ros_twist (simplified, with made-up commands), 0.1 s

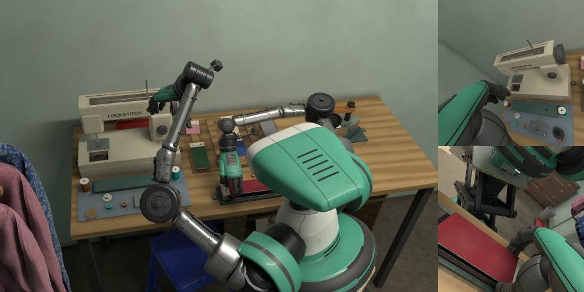R 419 -122 822, 0 3 -100, -78 62 2, 51, tips 15 14 125, 23 79 125, 7 79 125, -11 43 56, -22 42 51. L 549 26 1156, 0 0 -100, -100 0 0, 96, tips 15 12 123, 21 -106 124, 4 -106 125, -13 -107 122, -28 -104 102. Base. Camera -183 771 1986, 45 -59 -67, -78 -63 4

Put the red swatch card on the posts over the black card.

right_twist: {linear: {x: 0.000, y: 0.001, z: -0.029}, angular: {x: 0.00, y: 0.00, z: 0.00}}
right_gripper: {position: 0.036}
right_thumb: {thumb_x: 0.000, thumb_y: 0.000, thumb_z: 0.000}
right_index: {index_x: 0.000, index_y: 0.000, index_z: 0.000}
right_middle: {middle_x: 0.000, middle_y: 0.000, middle_z: 0.000}
right_ring: {ring_x: 0.000, ring_y: 0.000, ring_z: 0.000}
right_little: {little_x: 0.000, little_y: 0.000, little_z: 0.000}
left_twist: {linear: {x: 0.000, y: 0.000, z: 0.000}, angular: {x: 0.00, y: 0.00, z: 0.00}}
left_gripper: {position: 0.096}
left_thumb: {thumb_x: 0.000, thumb_y: 0.000, thumb_z: 0.000}
left_index: {index_x: 0.000, index_y: 0.000, index_z: 0.000}
left_middle: {middle_x: 0.000, middle_y: 0.000, middle_z: 0.000}
left_ring: {ring_x: 0.000, ring_y: 0.000, ring_z: 0.000}
left_little: {little_x: 0.000, little_y: 0.000, little_z: 0.000}
cmd_vel: {linear: {x: 0.000, y: 0.000}, angular: {z: 0.00}}
